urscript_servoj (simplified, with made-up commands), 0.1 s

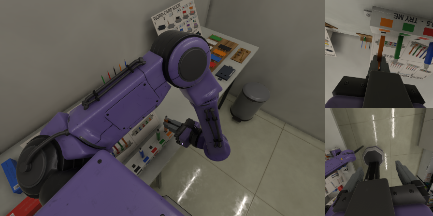R joints 170 40 42 113 -2 -107 80, 380 -188 416, 0 0 -100, 0 -100 0, 94. L joints 118 -14 30 106 -31 -115 33, 384 214 121, 6 94 -34, -100 6 0, 11. Torso joints 767. Base. Head 36 54. Camera 109 43 673, 48 35 -81, 59 -81 0
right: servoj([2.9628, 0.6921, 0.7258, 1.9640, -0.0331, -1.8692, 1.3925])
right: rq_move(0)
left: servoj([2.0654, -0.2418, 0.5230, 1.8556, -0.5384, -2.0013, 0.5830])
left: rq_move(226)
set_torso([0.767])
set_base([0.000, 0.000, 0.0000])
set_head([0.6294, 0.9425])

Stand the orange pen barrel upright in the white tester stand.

right: servoj([2.9634, 0.6906, 0.7263, 1.9613, -0.0303, -1.8717, 1.3928])
left: servoj([2.0337, -0.2161, 0.5308, 1.8476, -0.5527, -2.0324, 0.6137])
left: rq_move(255)
set_torso([0.766])
set_base([0.000, 0.000, 0.0004])
set_head([0.6265, 0.9411])
